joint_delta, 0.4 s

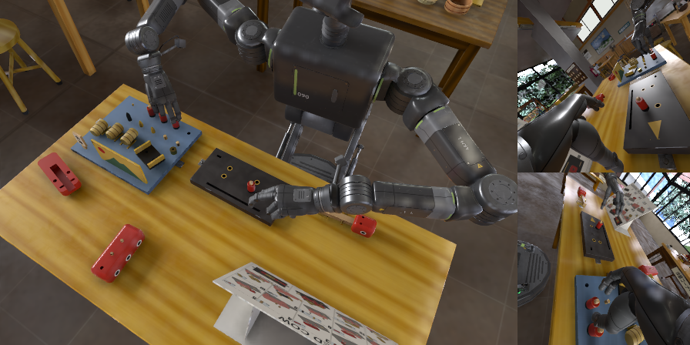R joints 81 121 -76 128 126 -58 -54, 267 -405 65, 0 1 -100, 63 78 0, 41, tips 14 19 124, 24 75 125, 6 75 125, -10 41 66, -21 39 59. L joints 88 52 -82 121 87 -30 -4, 441 20 81, 14 -41 -90, -30 85 -43, 96, tips 15 12 123, 23 -106 124, 6 -106 125, -10 -40 66, -21 -39 60. Torso joints 185. Base. Camera 851 164 900, -50 -23 -83, -43 90 1

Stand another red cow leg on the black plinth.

R497501497506491511505498t501503500i500498500m500498500r500500499l500500500 Lt500500500i499500500m500500500r500500500l500500500 B500500500
